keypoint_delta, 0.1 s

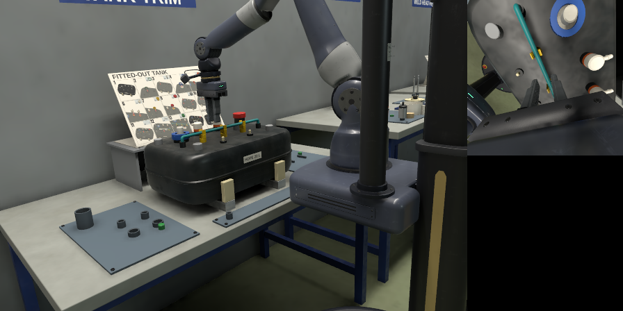R -79 192 1195, 0 100 0, -61 0 80, 26. Base. Camera 447, -2 26 96, 100 7 0

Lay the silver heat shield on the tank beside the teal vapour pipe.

R523483511493499495506499503 B500500500
